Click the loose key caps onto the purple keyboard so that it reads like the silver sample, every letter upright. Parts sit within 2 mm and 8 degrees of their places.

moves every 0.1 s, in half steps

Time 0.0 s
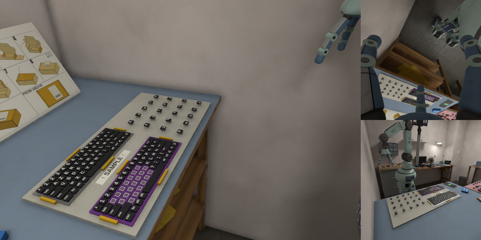C531 R605548401500600500470500405142t500418647i571541647m429541647e597441327

hold
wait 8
R496500500t500501500i499500500m501500500
R480504498500506500500t500512500i490494500m510494500
R458510495500512500500
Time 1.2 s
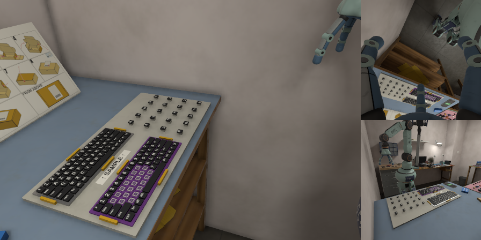C531 R602548401500600500467500406133t500426647i564537647m436537647e597441327

R434514492500518500500t500510499i491495499m509495499
R415518490500522500500t500507499i491495499m509495499
R407520487500526502500t500506500i490495500m510495500
R407520487500526502500t500505500i490494500m510494500
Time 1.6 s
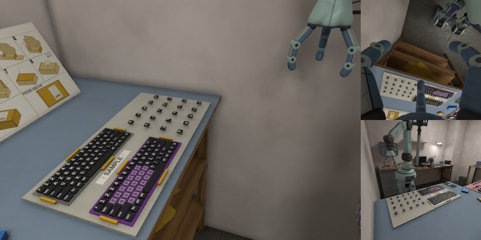C531 R584552398501600500451500413109t500435647i553531647m447531647e597441328

R407518489500526502500t500506500i489494500m511494500
R409518489500524502500t500507500i490494500m510494500
R425516491500520502500t500508500i490494500m510494500
R446512494500516504500t500509500i490494495m510494495
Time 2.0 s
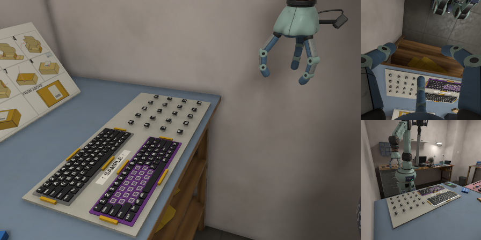C531 R567556396501600500438501422084t500444647i541524646m459524646e594442332

R474506497t500509500i490494492m510494492
R492502499t500509500i488493487m512493487
Rt500511495i490494490m510494490
R500500500500500500500t500512492i491494494m509494494
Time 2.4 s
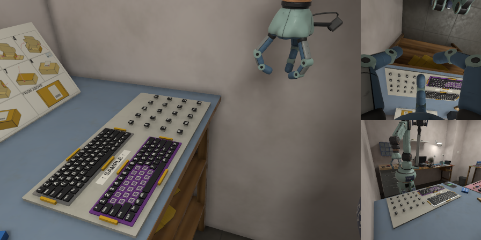C531 R565556396500600499436500423053t500458644i526515633m474515633e594442333

Rt500512489i491495498m509495498
Rt500513491i495497500m505497500
Ri496498500m504498500
Rt500507497
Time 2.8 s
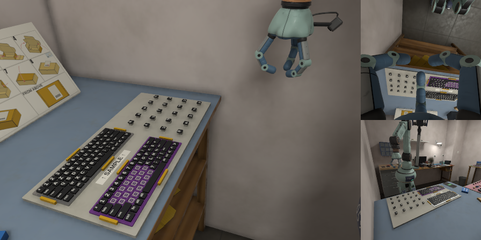C531 R565556396500600500436500423033t500472633i520511633m480511633e594442333

Rt500505499i498499500m502499500
Rt500505500
Rt500505500
Rt500504499i498499499m502499499 B504496498
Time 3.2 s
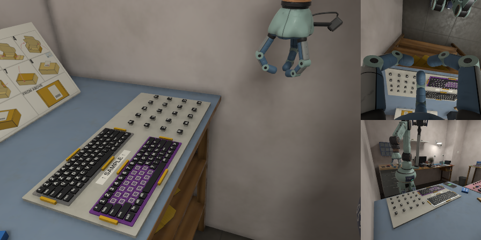C531 R565556396500600500436500423027t500478633i518510633m482510633e594442333

Rt500501500i499500500m501500500 B511489496
Ri501500500m499500500 B519481493
Ri501500500m499500500 B526474490
B530470488
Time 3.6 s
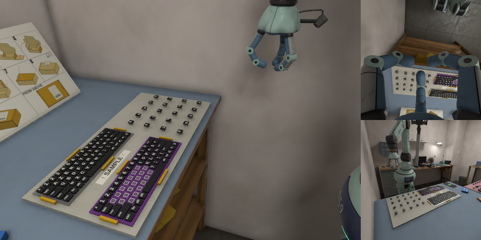C531 R561556406500600500435500424026t500479633i518510632m482510632e589442342

B531469488
B529471489
B524475490
B517482492
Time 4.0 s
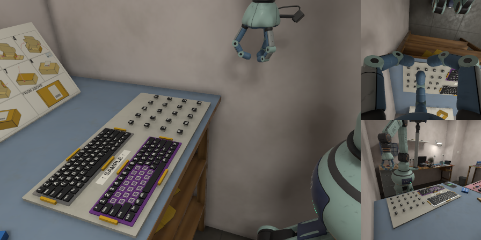C531 R556557424500600499432500427026t500479633i518510632m482510632e581442359

B510490496
hold
hold
hold
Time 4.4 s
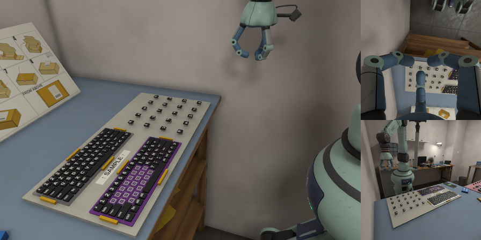C531 R555556426500600500431500427026t500479633i518510632m482510632e580442362

hold
hold
hold
hold
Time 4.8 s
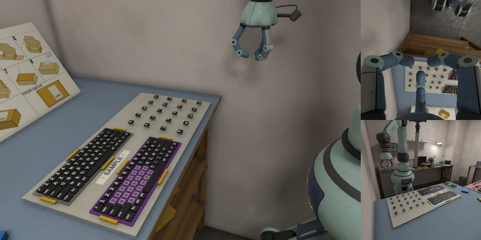C531 R555556427500600500431500427026t500479633i518510632m482510632e580442362

R485506506500506500500
R464512518500516500500
R434522533500530500500
R408532546500540500500
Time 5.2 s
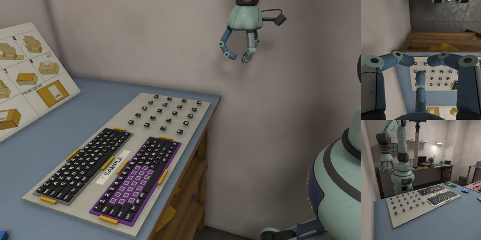C531 R545560432501600499421500439026t500479633i518510632m482510632e576444368

R394536550500546500500
R387538553502550502500
R387540555502550502500
R385540555502550502500
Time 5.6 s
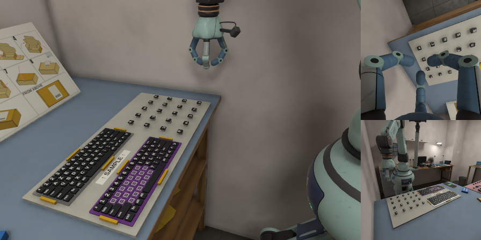C531 R521568443501600500404501471026t500479633i518510632m482510632e562453384

R385540555500550502500
R385538555500550502500
R387538555502550502500
R389538554502550502500
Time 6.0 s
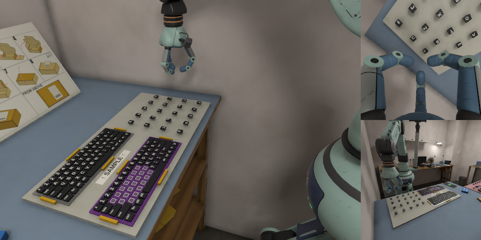C531 R496577455501600499400501509026t500479633i518510632m482510632e547470397

R400536549502544502500
R415530540502538502500
R440522529502528504500
R463512520502516504500
